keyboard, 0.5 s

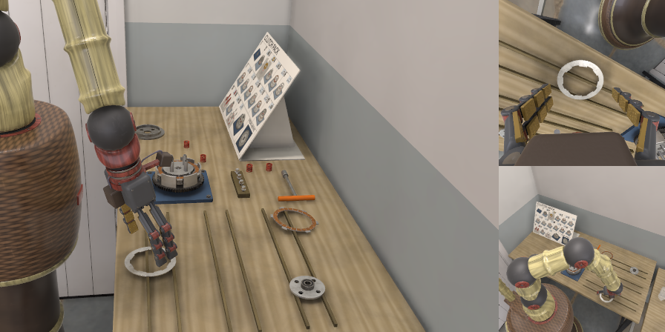R -162 671 998, 19 97 18, -65 -1 76, 114. Base. Camera 1544, 3 44 90, 100 -6 0

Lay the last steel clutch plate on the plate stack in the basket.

> a1 f1 s4
